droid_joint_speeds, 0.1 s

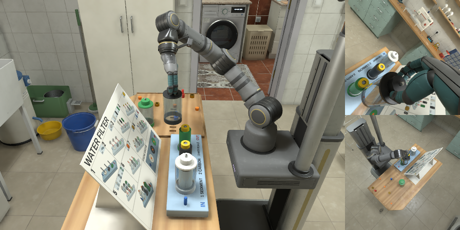R joints -134 -56 -64 67 -33 99 -44, 427 103 283, 0 0 -100, -5 100 0, 31, tips 13 18 104, 20 61 105, 6 61 105. Torso joints 457. Base. Camera 408 883 684, 2 -84 -55, -100 -2 0

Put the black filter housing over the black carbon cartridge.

[-0.61, 0.06, -0.13, -0.24, 0.07, 0.16, -0.22, 0.80, 0.000, 0.000, 0.000, 0.000, 0.000, 0.000, 0.000, 0.000, 0.000, 0.000, 0.000, 0.000, 0.00]
